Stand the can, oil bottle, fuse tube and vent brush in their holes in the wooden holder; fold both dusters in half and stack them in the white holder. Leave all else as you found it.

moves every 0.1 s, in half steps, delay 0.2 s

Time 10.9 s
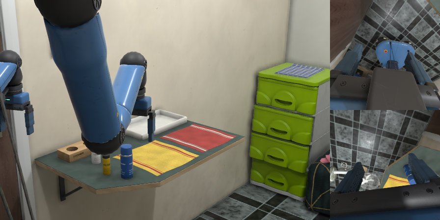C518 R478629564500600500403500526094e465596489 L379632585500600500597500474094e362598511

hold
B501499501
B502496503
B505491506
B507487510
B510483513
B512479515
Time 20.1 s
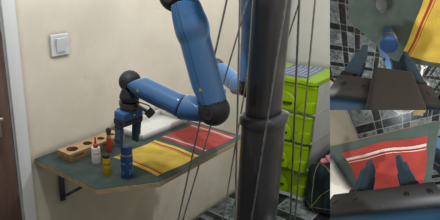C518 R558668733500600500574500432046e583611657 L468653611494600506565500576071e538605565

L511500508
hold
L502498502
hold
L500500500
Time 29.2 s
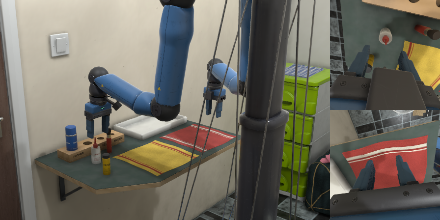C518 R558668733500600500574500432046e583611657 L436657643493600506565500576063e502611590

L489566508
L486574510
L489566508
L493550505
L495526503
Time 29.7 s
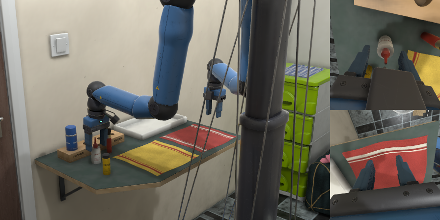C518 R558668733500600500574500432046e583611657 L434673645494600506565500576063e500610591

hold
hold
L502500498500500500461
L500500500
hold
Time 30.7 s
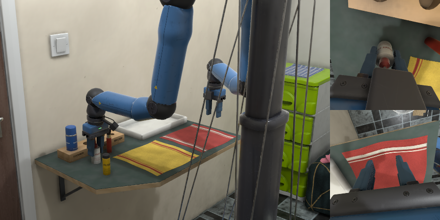C518 R558668733500600500574500432046e583611657 L433678645493600506565500576035e498610592

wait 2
L500476502
L499450508
L490438525
L478438547
L469456568
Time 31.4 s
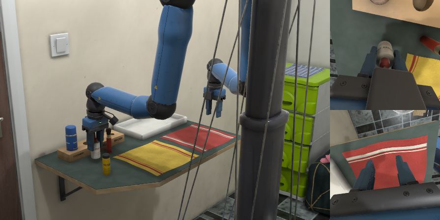C518 R558668733500600500574500432046e583611657 L432669648493600506565500576035e497610593

L463480579
L462496583
L465504577
L475512557
L484516534
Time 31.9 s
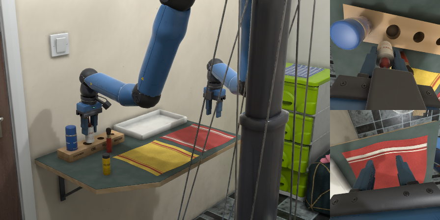C518 R558668733500600500574500432046e583611657 L423664667494600505565500576035e486605606

L493512515
hold
hold
hold
L498508500
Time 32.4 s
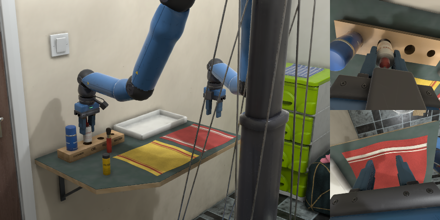C518 R558668733500600500574500432046e583611657 L420667673493600506565500576035e480600614

L498516500
L498522500
L498526500
L500530498
L502530498
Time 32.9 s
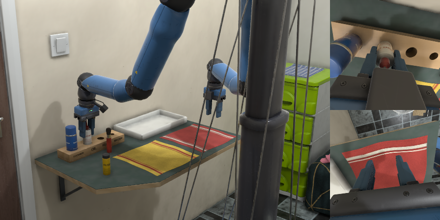C518 R558668733500600500574500432046e583611657 L419671674494600506565500576035e479600614

L502518500
L500506500
L500500500
hold
L500498500500500500519
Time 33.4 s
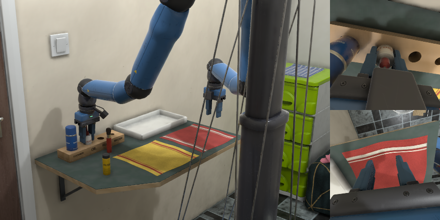C518 R558668733500600500574500432046e583611657 L419676673493600506565500576035e478599615

hold
hold
hold
hold
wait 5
L500496498
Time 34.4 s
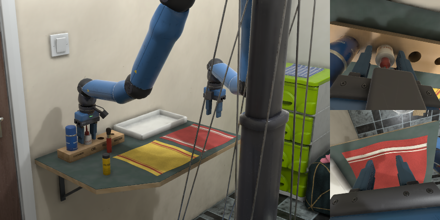C518 R558668733500600500574500432046e583611657 L419676673493600506565500576054e478599615

L502472498
L505446497
L505422497
L508410489
L522436461
L537474431
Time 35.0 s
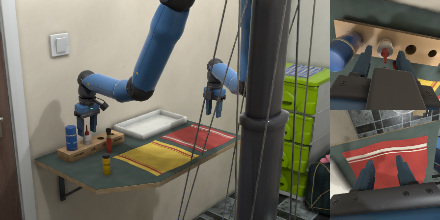C518 R558668733500600500574500432046e583611657 L420662673493600506565500576054e481602612

L544500414
L548512406
L548518406
L547518408
L547516410
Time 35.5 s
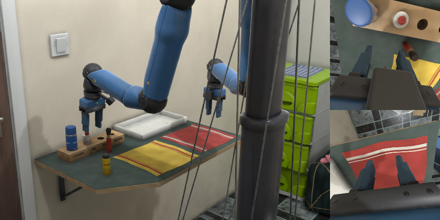C518 R558668733500600500574500432046e583611657 L430657655493600506565500576054e493608598

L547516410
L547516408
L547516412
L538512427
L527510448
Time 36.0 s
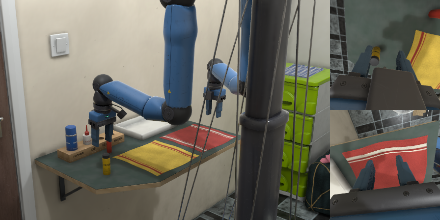C518 R558668733500600500574500432046e583611657 L443662629493600506565500576054e513611581

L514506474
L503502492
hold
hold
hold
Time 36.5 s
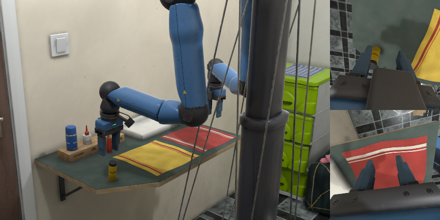C518 R558668733500600500574500432046e583611657 L449664617493600506565500576054e523610576

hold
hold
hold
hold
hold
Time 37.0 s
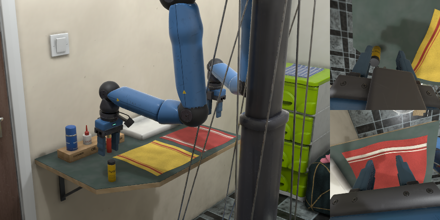C518 R558668733500600500574500432046e583611657 L449664617493600506565500576054e523610576

L506492487
L515488472
L525492455
L529498446
L523506455
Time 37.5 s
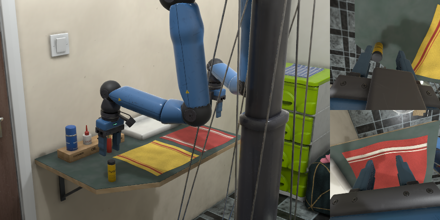C518 R558668733500600500574500432046e583611657 L451662613493600506565500576054e526610575

L515512472
L508510487498502500500
hold
hold
hold
